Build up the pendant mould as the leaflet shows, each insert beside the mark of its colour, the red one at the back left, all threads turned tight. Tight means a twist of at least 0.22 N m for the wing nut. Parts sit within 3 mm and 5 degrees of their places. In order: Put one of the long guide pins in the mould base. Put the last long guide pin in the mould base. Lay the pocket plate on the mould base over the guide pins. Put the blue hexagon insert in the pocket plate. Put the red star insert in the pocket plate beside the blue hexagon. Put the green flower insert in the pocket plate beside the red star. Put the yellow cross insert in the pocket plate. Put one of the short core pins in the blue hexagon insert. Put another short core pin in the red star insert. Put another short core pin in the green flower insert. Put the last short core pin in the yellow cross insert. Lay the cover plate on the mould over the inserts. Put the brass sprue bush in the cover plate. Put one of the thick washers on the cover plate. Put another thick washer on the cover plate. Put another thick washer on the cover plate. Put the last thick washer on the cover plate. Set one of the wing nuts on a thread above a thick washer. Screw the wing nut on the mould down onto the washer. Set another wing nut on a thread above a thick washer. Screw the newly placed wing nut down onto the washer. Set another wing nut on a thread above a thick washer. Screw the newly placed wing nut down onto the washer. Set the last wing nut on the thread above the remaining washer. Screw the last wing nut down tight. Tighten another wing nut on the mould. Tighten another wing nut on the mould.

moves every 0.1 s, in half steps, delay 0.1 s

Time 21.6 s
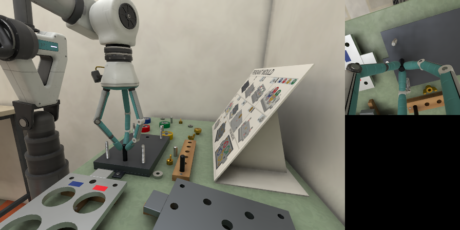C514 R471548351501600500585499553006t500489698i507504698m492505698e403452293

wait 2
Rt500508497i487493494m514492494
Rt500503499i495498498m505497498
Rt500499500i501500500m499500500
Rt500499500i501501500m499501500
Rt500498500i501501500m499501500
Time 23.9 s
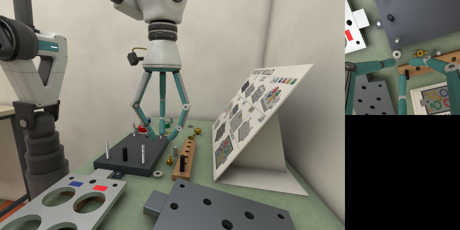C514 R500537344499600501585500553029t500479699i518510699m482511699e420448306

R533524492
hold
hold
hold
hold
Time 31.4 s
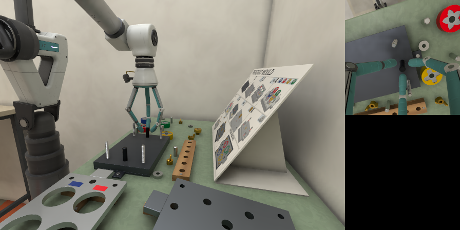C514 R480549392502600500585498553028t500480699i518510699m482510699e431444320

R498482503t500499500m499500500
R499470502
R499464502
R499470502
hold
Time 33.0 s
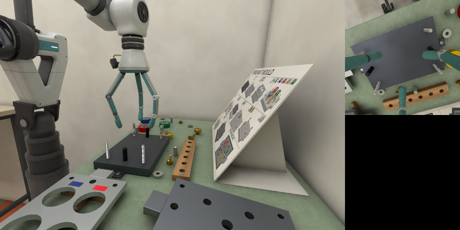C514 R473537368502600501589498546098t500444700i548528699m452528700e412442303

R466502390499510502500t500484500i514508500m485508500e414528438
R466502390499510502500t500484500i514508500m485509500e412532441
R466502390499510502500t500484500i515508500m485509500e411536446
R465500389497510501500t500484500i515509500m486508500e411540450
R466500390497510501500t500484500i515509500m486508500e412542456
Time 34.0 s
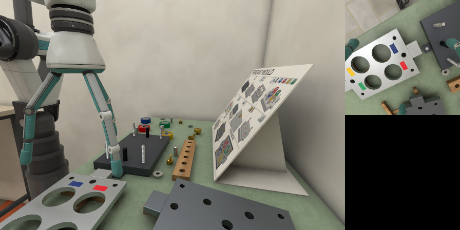C514 R460538321500600501594499533175t500404700i584548700m416548700e376459283

R491534473
R496520491
hold
hold
hold
R496516502
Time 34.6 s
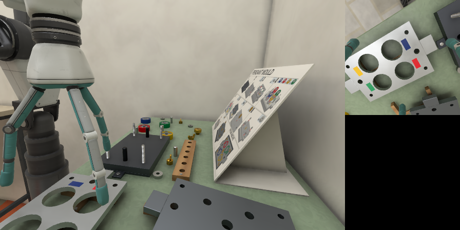C514 R459543317500600500595500531175t500404700i584548700m416548700e374462282

R496532502
R496548502500502500500
R496552502
R496550502e500526496
R497544501e502526497
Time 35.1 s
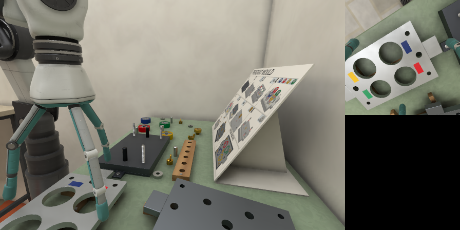C514 R459551317500600500595500531175t500404700i584548700m416548700e375465282

R499530502
hold
hold
hold
Rt500504499i498499500m503498499
Rt500510501m510494502
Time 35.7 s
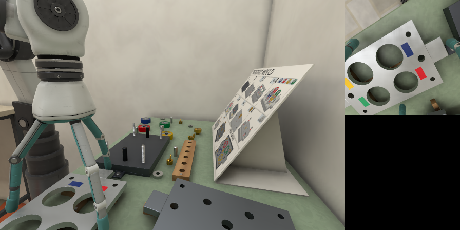C514 R459555317500600500595500531175t500404700i584548700m416548700e375467281

Rt500530507m526485507
Rt500530506m526485506
Rt500530504m526485505
Rt500530503m524482504
Rt500530503
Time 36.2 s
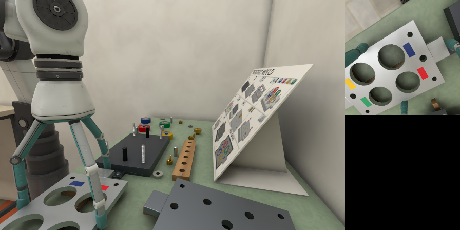C514 R458555317500600500595500530159t500423703i583548699m430548702e375467282

Rt500530502i497498501
Rt500529502i495497502
Ri493495503m522475505
hold
hold
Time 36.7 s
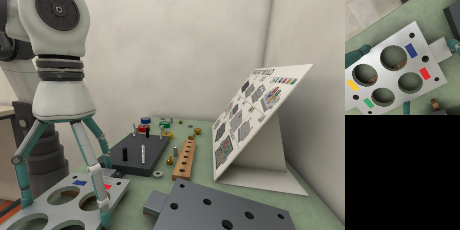C514 R458555317500600500595501530158t500426704i583549699m431551702e376467282

R500478504
R501452505
R502420515
R506404529
R513404552
R521422574e546452517
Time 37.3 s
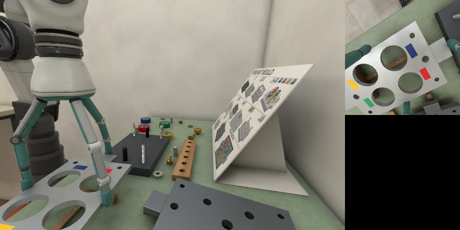C514 R459543319500600500595500531158t500427704i583550699m430551702e376463282

R527448594e564450523
R530470605499502502500e573456526
R531486610e580464530
R531494610e583464537
R532498613498502499500e584468539
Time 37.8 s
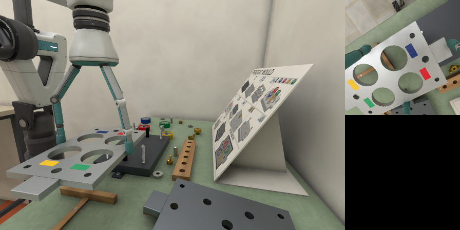C514 R465534339499600500596500530158t500427704i583550699m430551702e392453289

R530498612e582470543
R530498612e583474548
R530500608500502500500e579476551
R524512587e565488542
R516524562e547496531
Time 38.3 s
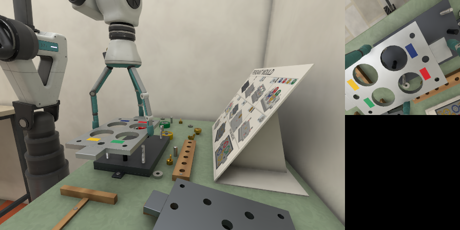C514 R472534363500600500596501528158t500427704i583550699m430551702e410447299

R507522535
hold
hold
hold
hold
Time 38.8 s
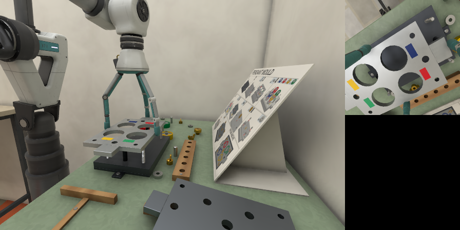C514 R474538368500600500596500528158t500427704i583550699m430551702e414447302

hold
R502498524
R506498548497500501500
R509498566
R508500568
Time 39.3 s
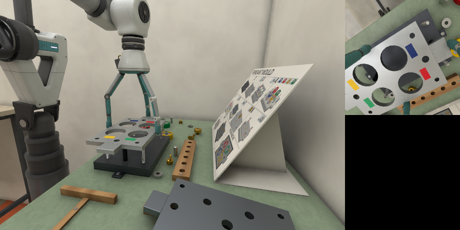C514 R475538374499600500596501528158t500427704i583550699m430551702e418446305

R505504550497498501500
R501508529
R500510512
R500512504498500499500
R498514503
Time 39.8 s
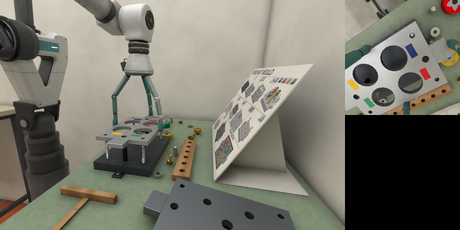C514 R476540380499600499596501529158t500427704i583550699m430551702e423447309

R498516503
R498512503
hold
hold
hold
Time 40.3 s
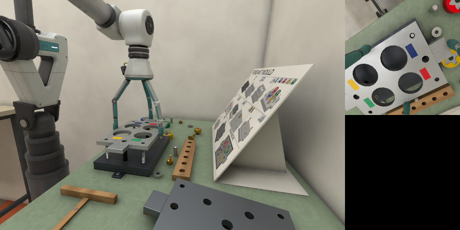C514 R476543381499600499596501529158t500427704i583550699m430551702e424448309

R499514502e501504498
R499530502e505514499
R499544502e509516501
R499548502
R498542503
R496532502
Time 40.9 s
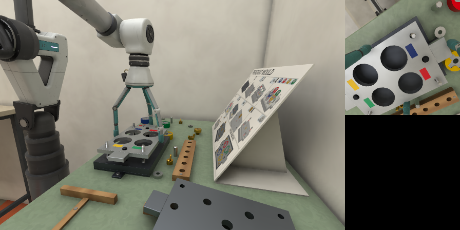C514 R476550380499600499596501529158t500427704i583550699m430551702e426451310

R499518502
hold
R499500502
hold
hold
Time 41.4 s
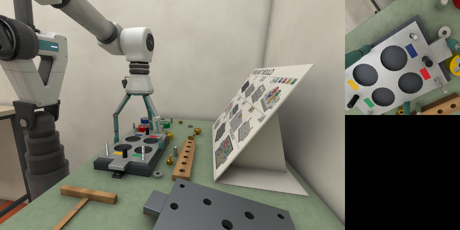C514 R476553380499600499596501529158t500427704i583550699m430551702e426453310

R498502503t500513502i499499501m511487504
R498500503t500499500i499500500m500499500
R498488503i501500500m499500500
R497476501t500498500m499500500
R497464501t500498500
R497466501
R498478503500500500500t500488499m494498500
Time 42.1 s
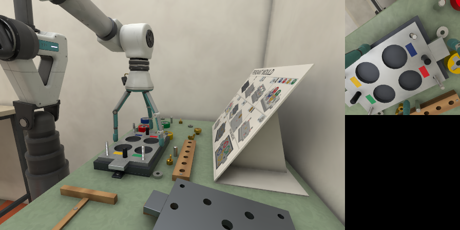C514 R476549380499600499596501529163t500423704i584550699m428552702e425451310

Rt500485498i499499501m491497499
Rt500487497m492497499
R499500502t500493497i499498500m495498498
R499500502t500496498i500499500m497499499
hold
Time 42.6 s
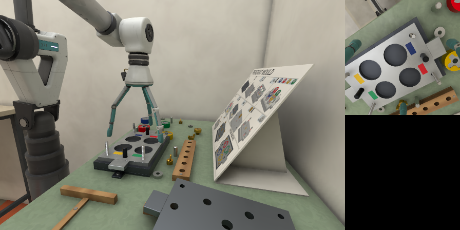C514 R476547381499600499596501529175t500406700i583548699m418548700e425450309

R500488504t500504500i495497500m503497500
R498466511t500510500i490494500m509494500e493478503
R495452535t500511500i490494500m509495500
R490454574500498500500t500511500i490494500m509495500
R489470610500496500500t500511500i490494500m509495500
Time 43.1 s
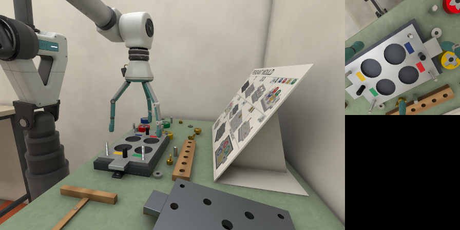C514 R475542383500600499596501529155t500416700i572542700m427542700e426446313

R488486635500494500500t500511500i490494500m509495500e561476584
R485496643t500510500i490494500m509495500
R483500647500496500500t500511500i490494500m509495500
R485500648501496498500t500511500i490494500m509495500
R485502648503494499500t500511500i490494500m509495500e554494608
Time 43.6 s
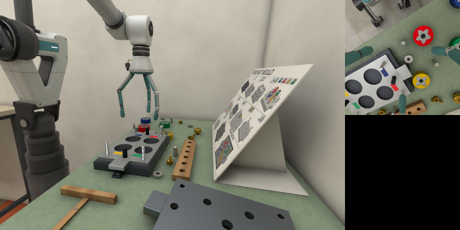C514 R473539412500600499595501532117t500435700i555532700m442534700e440442334

R486502646503494499500t500511500i490494500m509495500
R484502645503494499500t500511500i490494500m509495500
R484510640t500511500i490494500m509494500
R486524634501496498500t500512500i490495500m510494500
R489540606501496498500t500505500i496498500m510494500e528526592
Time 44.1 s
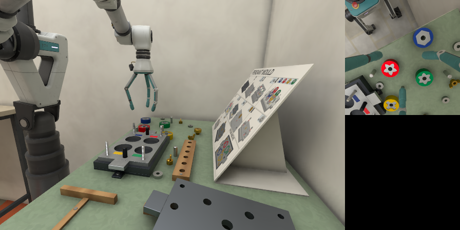C514 R470539442500600499594500535081t500454700i539522700m457525700e449443360

R492554567t500504500i497498500m504498500e520526564
R495550532i499499500
R496534510t500510498i489494498m510495498
Rt500501500i499500500m503498500
Rt500498500i502501500
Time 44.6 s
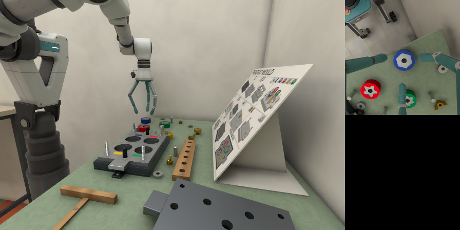C514 R469548453500600500593500537058t500465699i530517699m468519699e452446368

hold
Rm499501500
hold
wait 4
R501520505
R502538508
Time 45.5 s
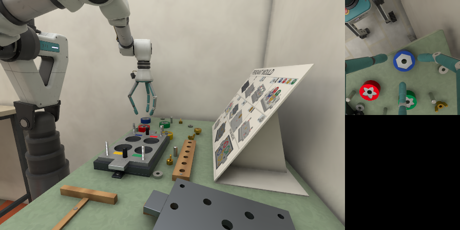C514 R469548453501600500593499537066t500461699i534520699m466520700e452447368

R502552508
R501550505
R498536503
hold
hold
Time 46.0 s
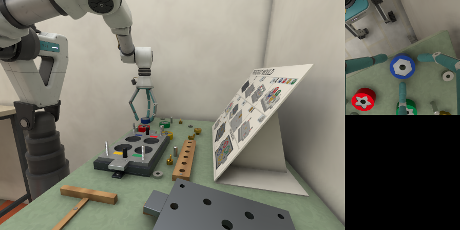C514 R469557454500600500593500537066t500461699i534520699m466520700e454452370

R499502502
hold
hold
Rt500505500i496498500m505497500
hold
Rt500505500i496498500m505497500
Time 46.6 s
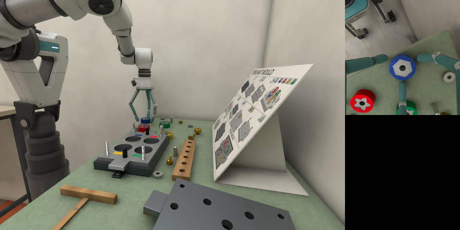C514 R469557454501600500593500537058t500465700i531518699m470518700e454452370

Rt500505500i496498500m505497499
Rt500505500i496498500m505497499
Rt500505500i496498500m505497500
Rt500505500i496498500
Rt500500499i496497500m499500500
Rt500504499i495497499m506497498
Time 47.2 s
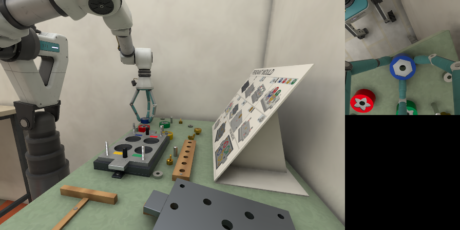C514 R469557454501600500593499537047t500470699i526515700m475515699e454452370

Rt500511497i488492496m514491495
Rt500518496i481489494m522488493
Rt500518495i480488493m521487493
R498488503
R498464503t500516496
R499430497e487462487
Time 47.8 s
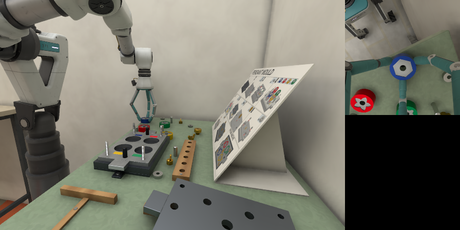C514 R469555454500600500593500537044t500472699i525515699m476514699e453451370

R498398487500502500500e480446476
R498386466500504500500e472438454
R497396432499508502500e466444425
R497424397499512502500e461458399
R498454372499516502500e455470381
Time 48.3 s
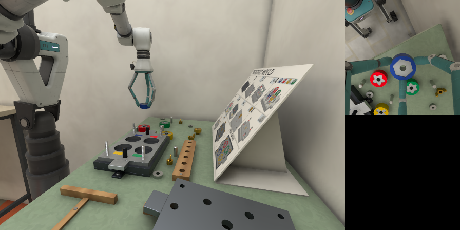C514 R469534444500600500594500533044t500472699i525515699m476514699e447439358

R498480361500518500500
R499494356500520500500
R498500354497520501500
R498502354497518501500e437510381
R499500356497518501500e430508389
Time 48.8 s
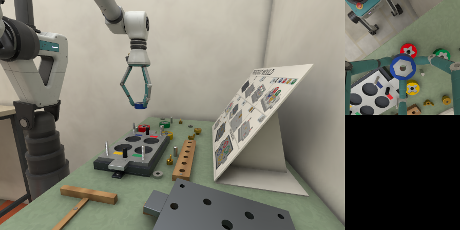C514 R469532413500600500598500520044t500472699i525515699m476514699e436438330

R499500356500518500500e421512391
R497510362500518500500
R497532371498518499500
R498552400497514501500
R499564441
